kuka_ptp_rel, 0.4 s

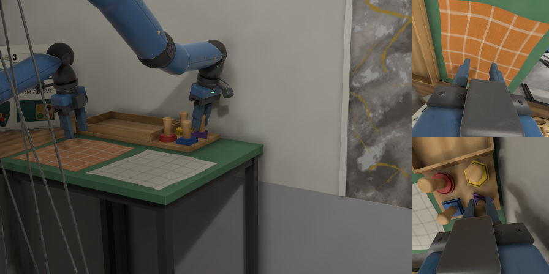R joints -5 41 46 14 -85 -83, 661 -108 861, 2 25 -97, 100 -5 1, 25. L joints -20 -13 123 -4 -100 -71, 371 127 873, 17 0 -98, -98 -1 -17, 47. Torso joints 718. Base. Camera -964 -1186 1360, 81 53 -27, 54 -84 -2

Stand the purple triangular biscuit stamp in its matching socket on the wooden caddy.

R: PTP_REL {A1 0.02, A2 -0.17, A3 0.54, A4 0.04, A5 -0.38, A6 0.13}
R: GRIP(39.9)
L: PTP_REL {A1 -0.04, A2 -0.08, A3 0.10, A4 -0.02, A5 0.01, A6 0.03}
